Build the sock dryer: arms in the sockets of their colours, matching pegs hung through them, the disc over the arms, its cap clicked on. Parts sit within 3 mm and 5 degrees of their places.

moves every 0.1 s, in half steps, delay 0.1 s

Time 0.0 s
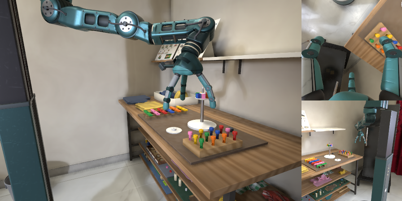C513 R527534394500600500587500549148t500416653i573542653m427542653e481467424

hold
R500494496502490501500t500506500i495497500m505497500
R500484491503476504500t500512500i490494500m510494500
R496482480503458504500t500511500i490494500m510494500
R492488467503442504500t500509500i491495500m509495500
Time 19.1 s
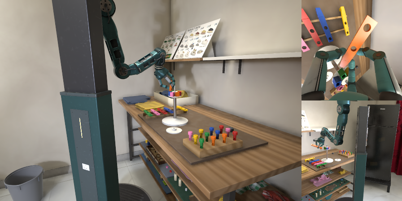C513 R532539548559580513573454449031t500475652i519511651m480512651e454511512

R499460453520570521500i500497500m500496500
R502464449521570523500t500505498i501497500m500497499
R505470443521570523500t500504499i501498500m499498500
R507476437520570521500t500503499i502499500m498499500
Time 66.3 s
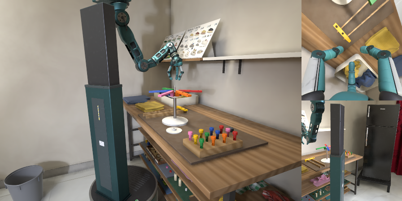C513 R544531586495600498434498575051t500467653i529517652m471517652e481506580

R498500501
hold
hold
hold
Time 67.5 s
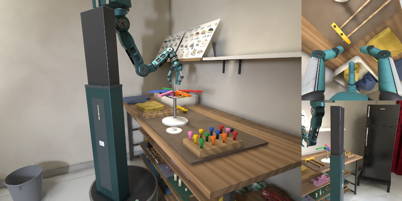C513 R544540586495600498434498575051t500467653i529517652m471517652e481514580

hold
hold
R500500500500502500500
R503496498500514497500
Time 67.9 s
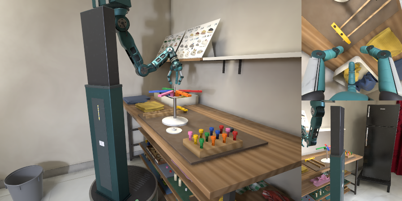C513 R544540586495600498434498575051t500467653i529517652m471517652e481514580

R506498495502530493500
R510534490501546492500
R512576486502558493500
R512598483502560493500
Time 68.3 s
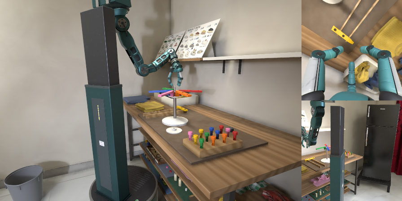C513 R546548584500600500462500592051t500467653i529517652m471517652e482514579

R513604485501556494500
R516604488500554497500
R518598491502552499500
R516580495501542502500
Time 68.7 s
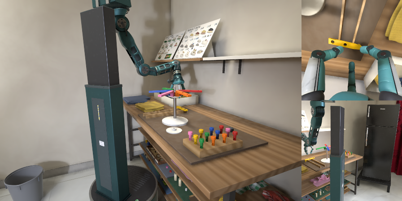C513 R550570581502600500502500600051t500467653i529517652m471517652e486512579

R510558497499528506500
R504528499500514503500
R500508500500506500500
hold
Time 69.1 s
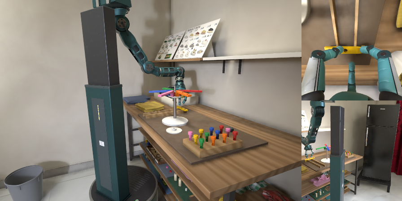C513 R551578581500600500516500599051t500467653i529517652m471517652e491509580

hold
R500520500504498502500
R500540500510498503500
R500542500507498502500
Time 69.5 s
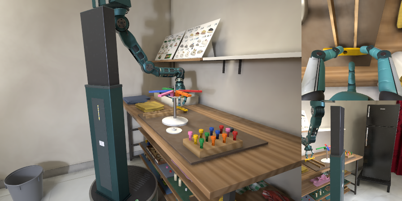C513 R551582581499600503515497599051t500467653i529517652m471517652e492509580

R500536500t500503500i498499500m502499500
R500522500t500505500i496498500m504498500
R500510500t500505500
Rt500505500i496498500m504498500
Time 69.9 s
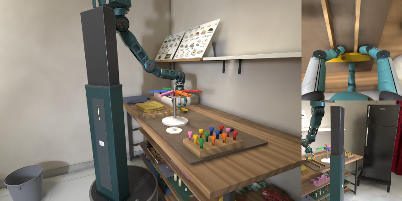C513 R551588581498600504515496599045t500470653i527516652m473516652e494507580

Rt500504500i496498500m504498500
Rt500501500i499499500m501499500
Rt500506498i493496498m508496498
Rt500501500i499499500m502499500
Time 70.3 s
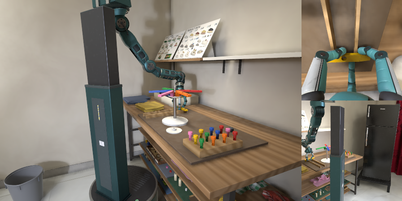C513 R551588581498600504515496599036t500475652i523513652m477513652e494507580

R500496500t500503499i497498499m504498499
R500476500t500506498i493496497m508495496
R500454500502502499500t500508497i491495496m511494495
R500444497504514495500t500505498i494497498m508495497
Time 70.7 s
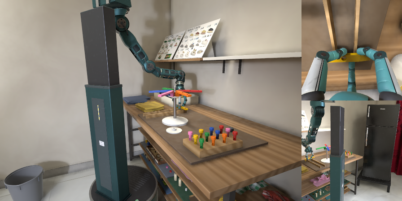C513 R551583581499600504515496599030t500478651i519511651m478513652e492509579

R504446495507530490500t500503499i497499500m507496498
R511464489511548481500t500502499i499500500m505497498
R518482481513564475500t500501500i500501500m504497498
R523492477515570473500t500499500i501501500m504498498
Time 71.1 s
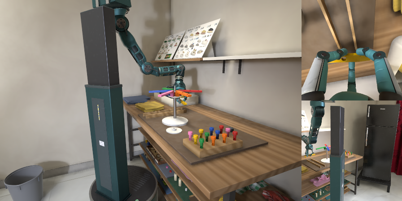C513 R553575579512599509541487590030t500478651i520511651m477513652e489511577

R525496473516570472500i501502501m503498499
R525496473516570475500i501502501
R520494474516572478500t500501500i499501500m505497498
R518492474515574481500t500502500i497500499m506496498
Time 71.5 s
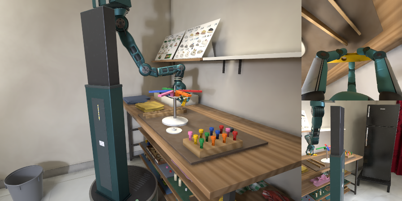C513 R560573573538592506579463549032t500477652i521512652m477513652e486513571

R514490472518574484500i497500499
R510488474517572487500t500501500i498500500m504497499
R506484475519574488500i499501500m503498499
R503478475518574491500t500499500i500502500m503498499
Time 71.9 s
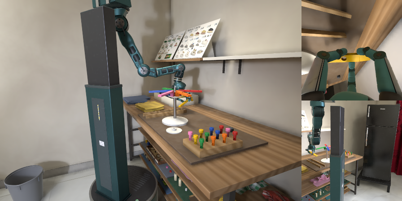C513 R562570567548587493587451494032t500477652i521512652m477513652e484514568

R500474474520574493500i500502500m502499499
R496470472521574494500i500501500
R494466472522574496500i500501500
R491462472522574499500i500501500
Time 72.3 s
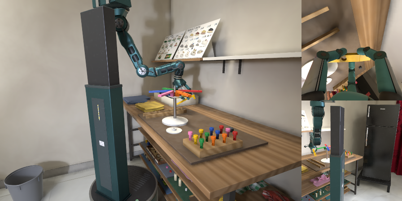C513 R562563561545587480566453442033t500476652i521512652m477513652e482515566

R490458470520574500500t500501500i500501500m503498499
R490452467520576500500i499500500m504498499
R489450466521574501500i498500500
R485446464522574503500i498500500m503498499
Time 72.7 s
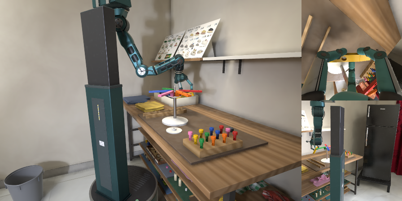C513 R559553554531591473523466409033t500477652i521512652m477513652e483514562

R482446461522574506500i499501500
R481446459522574506500i500501500m502499499
R480448460522574506500i500501500
R478454461522574506500i500501500
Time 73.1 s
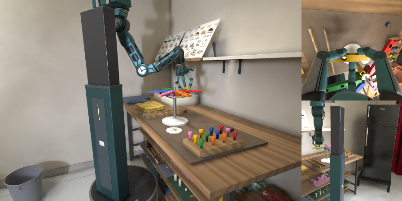C513 R554542545512597477470482406033t500477652i522512652m477513652e485513557

R478458464521574504500t500499500i500501500
R479468466521574504500i500501500m502499500
R478478469522572506500i500501500
R483490475522568503500i500501500
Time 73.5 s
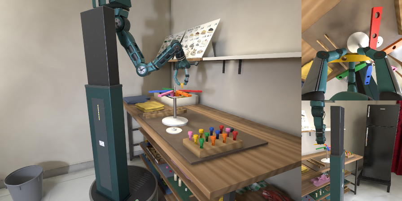C513 R549534538500600491425494435034t500476652i522513652m477513653e485512552

R488502481520562503500t500501500
R491514489512540503500
R496518495506520501500
R498512501500508500500
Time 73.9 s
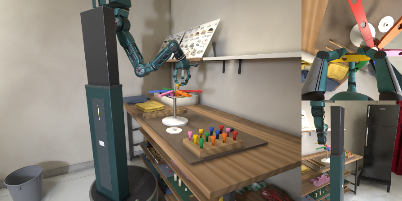C513 R548536535497600502408498462034t500476652i522513652m477513653e482513551

Rm501499499
hold
R500500500
hold
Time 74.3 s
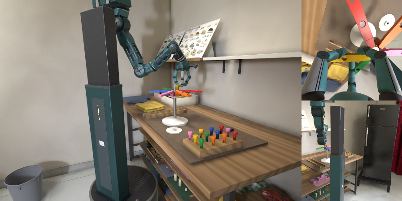C513 R547537535497600502407498463034t500476652i522513652m477513652e482513552

R498500501499502498500
R497500502
R498506501
R500512500
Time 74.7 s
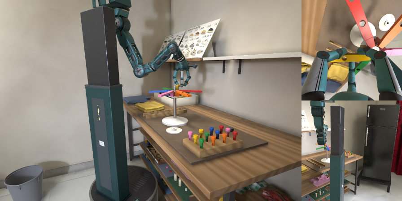C513 R547537536498600501407498464034t500476652i522513652m477513652e481514552

R500516500
R500514500
R500510500
hold
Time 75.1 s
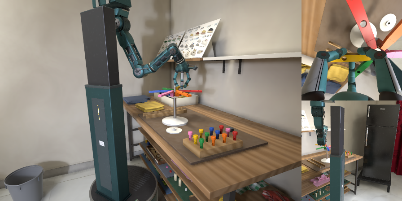C513 R547540536498600501407498464034t500476652i522513652m477513652e480514553

hold
hold
R500510500
R500518500m501500500
R498514501
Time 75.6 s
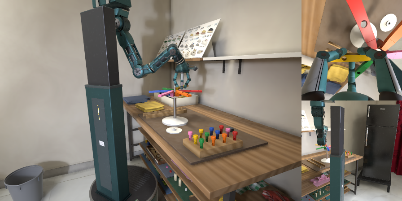C513 R547542536498600501407498464034t500476652i522513652m477513652e479515553

R500506500t500499500m499500500
Rt500498500i501501500m499501500
Rt500497500i502501500m498501500
R500500500t500497500i503502500m497501500
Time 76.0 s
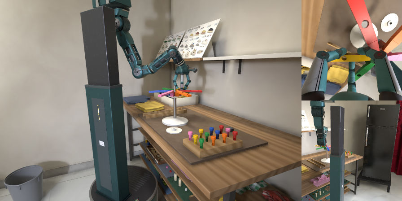C513 R547544536498600501407498464036t500475653i522513652m476514653e478515553

Rt500493500i506503500m495503500
Rt500493500
Rt500495500
R500498500
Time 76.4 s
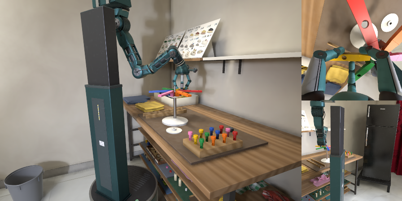C513 R547544536498600501407498464049t500468653i528516652m471516653e478515553

R500484500
R500470500
R500466500
R500470500
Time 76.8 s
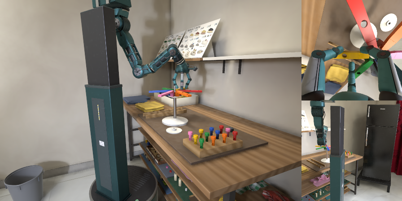C513 R547539536498600501407499464050t500467653i529517652m471517653e480514553

R500482500
hold
hold
R498498501
R500488500e500490500
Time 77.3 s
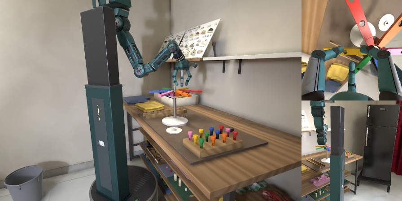C513 R547536536498600501407498464050t500467653i529517652m471517653e481514552

R500474500e500474500
R500464500e497462500
R498462501e497462500
R498472501e497470500
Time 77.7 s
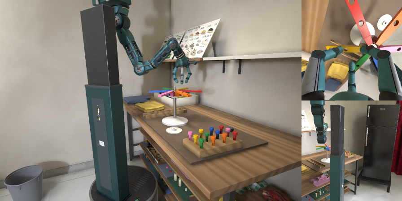C513 R547530536498600501407499464050t500467653i529517652m471517653e482506552

R500488500
hold
hold
R500498500
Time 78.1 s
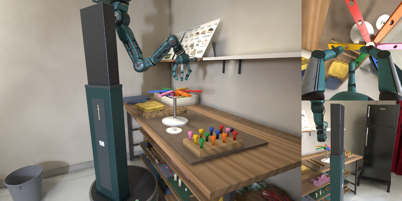C513 R547527536498600501407498464050t500467653i529517652m471517653e481505552

hold
hold
B498500497
B496500491
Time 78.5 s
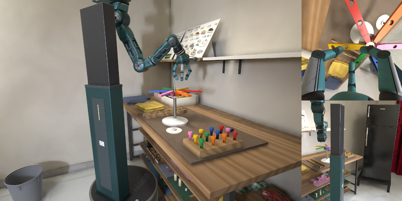C513 R547527536498600501407498464050t500467653i529517652m471517653e481505552

B494500483
B492500475
B489500468
R497500497 B486501461
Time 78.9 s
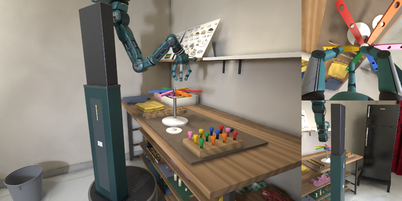C513 R544527527498600501405498469050t500467653i529517652m471517653e479505546

B484501455
B483501449
R499498499 B481501443
B478502436
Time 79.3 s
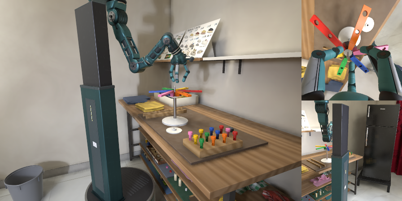C513 R535527507498600502402498482050t500467653i529517652m471517653e474505535

R501500499501502499500 B476502431
B475502427
R497498498500500500500 B473503423
R497498501 B471503418
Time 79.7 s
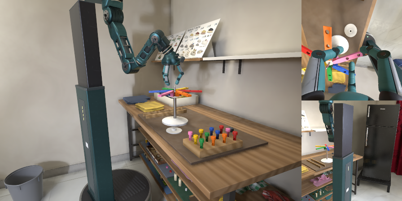C513 R518527479499600502400499502050t500467653i529517652m471517653e463505519

B471503417
B470504415
R499500502 B468504413
B468504415
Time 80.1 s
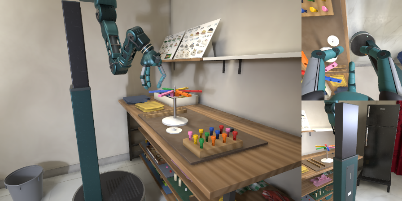C513 R490527452499600502404499526050t500467653i529517652m471517653e446505504

B467504415
B467504415
B467504415
B468504416
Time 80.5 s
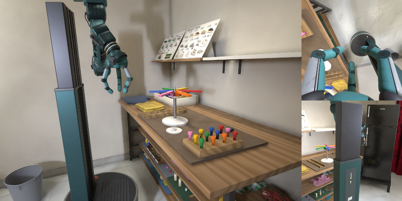C513 R452527430500600503414499551050t500467653i529517652m471517653e424505492

B468504418
B468504420
B469504424
B470504426
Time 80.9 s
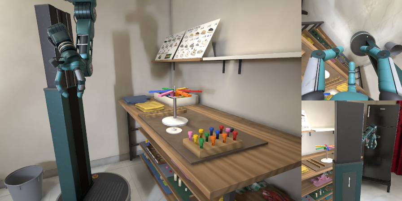C513 R417527421501600503427499569050t500467653i529517652m471517653e406505487

B471504429
B473504432
B474503436
B476503440
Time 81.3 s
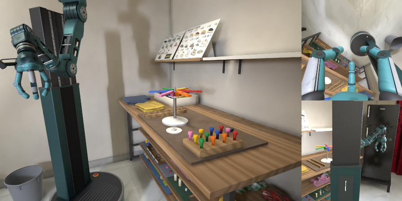C513 R375527419501600502447499585050t500467653i529517652m471517653e379505487

R503500501 B477503444
B479503448
B481503454
B483502460
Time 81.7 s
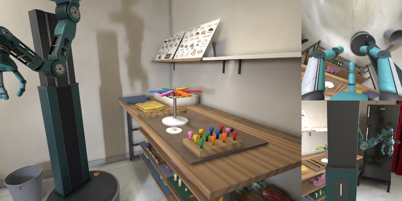C513 R347527425502600502463499593050t500467653i529517652m471517653e363505491

B485502465
B487502470
B490502474
R503500500 B492502481
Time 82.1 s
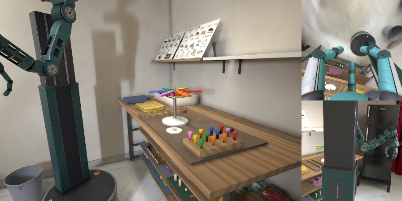C513 R331527431502600502473499596050t500467653i529517652m471517653e353505495

B494502486
R504500499 B496502491
hold
B505502498
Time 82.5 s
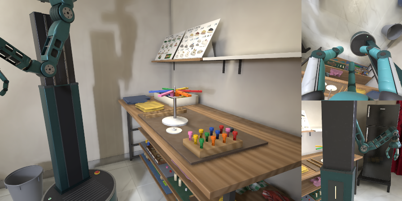C513 R327527433502600502475499597050t500467653i529517652m471517653e351505496

B512502498
R503500497 B520502492
B527501488
B535501485
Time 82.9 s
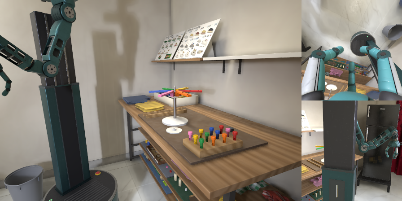C513 R334527427502600502474499596050t500467653i529517652m471517653e357505491

B542500485
B548500485
B553499486
B558499487
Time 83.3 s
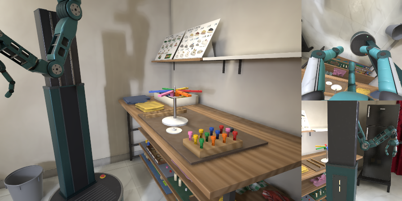C513 R349527415502600502475499597050t500467653i529517652m471517653e372505478

B562498489
B565498491
B569498492
B570498494
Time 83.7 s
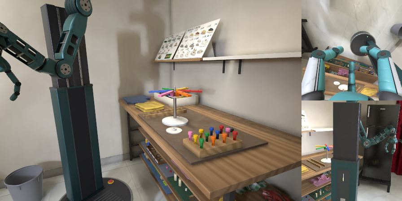C513 R369527396502600502476499597050t500467653i529517652m471517653e393505459

B570498495
B570498497
B569498498
B567498499
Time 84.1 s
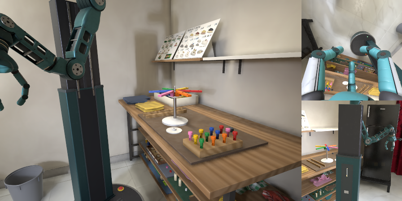C513 R391527376502600502477499597050t500467653i529517652m471517653e416505439

B565498500
B561498501
B556498502
B551499502
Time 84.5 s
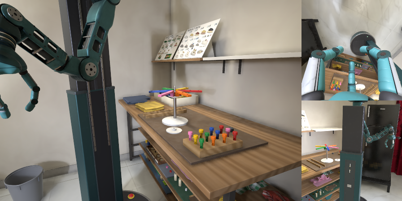C513 R410527358502600502478499598050t500467653i529517652m471517653e436505421

B546499503
B540499502
B533499502
B525499502
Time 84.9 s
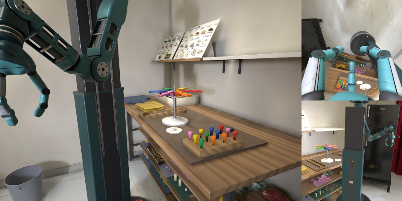C513 R424527345501600502478498598050t500467653i529517652m471517653e449505408

B518499502
B510499502
hold
hold
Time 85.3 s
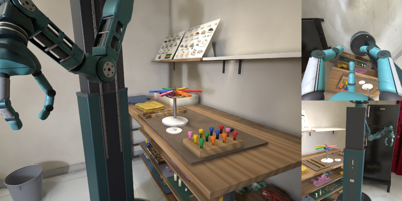C513 R428527342502600502478499597050t500467653i529517652m471517653e453505405

hold
hold
hold
hold
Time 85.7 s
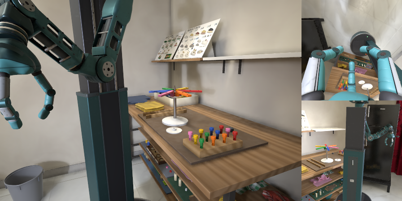C513 R427527342502600502478499597050t500467653i529517652m471517653e453505405

hold
hold
R519490512499490501500t500502500i499499500m502499500 B500500500
R544484523499478504500t500505500i496498500m505497500
